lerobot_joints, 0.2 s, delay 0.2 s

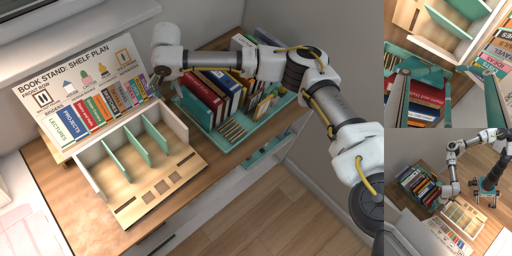R joints 39 74 -40 86 69 -85 47, 505 -669 187, 7 -13 -99, 76 -64 14, 51, tips 0 -32 200, 28 16 200, -27 16 200. Torso joints 461. Base. Camera 318 -43 1007, 8 -51 -85, -99 -16 0
{"j1.pos": 38.7, "j2.pos": 73.8, "j3.pos": -40.3, "j4.pos": 85.8, "j5.pos": 69.1, "j6.pos": -85.2, "j7.pos": 47.0, "grip.pos": 29, "thumb_x.pos": 0.0, "thumb_y.pos": -32.1, "thumb_z.pos": 199.6, "index_x.pos": 27.8, "index_y.pos": 16.0, "index_z.pos": 199.7, "middle_x.pos": -27.4, "middle_y.pos": 15.9, "middle_z.pos": 199.6, "t1.pos": 461.4, "forward.pos": 0.0, "left.pos": 0.0, "turn_left.pos": 0.0}

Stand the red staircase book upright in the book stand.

{"j1.pos": 39.7, "j2.pos": 75.2, "j3.pos": -40.5, "j4.pos": 82.2, "j5.pos": 71.8, "j6.pos": -84.6, "j7.pos": 22.9, "grip.pos": 29, "thumb_x.pos": 0.0, "thumb_y.pos": -31.4, "thumb_z.pos": 199.7, "index_x.pos": 28.0, "index_y.pos": 16.0, "index_z.pos": 199.7, "middle_x.pos": -27.3, "middle_y.pos": 15.6, "middle_z.pos": 199.6, "t1.pos": 461.3, "forward.pos": -0.1, "left.pos": 0.1, "turn_left.pos": 0.0}
